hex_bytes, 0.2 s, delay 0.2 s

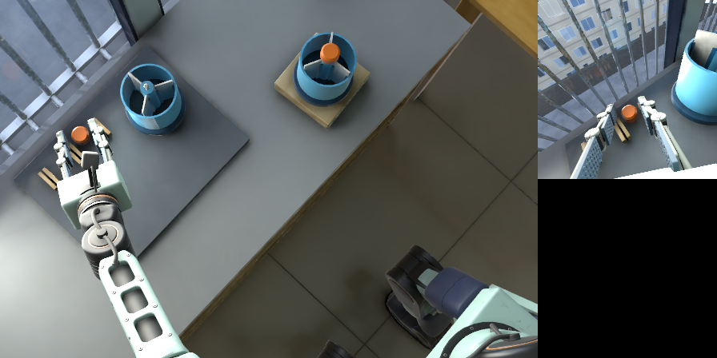R -293 1316 289, -31 61 73, 92 0 39, 43. Base. Camera 2144, 2 99 16, 100 -2 0

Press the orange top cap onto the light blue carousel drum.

800800800800800800B03800800800
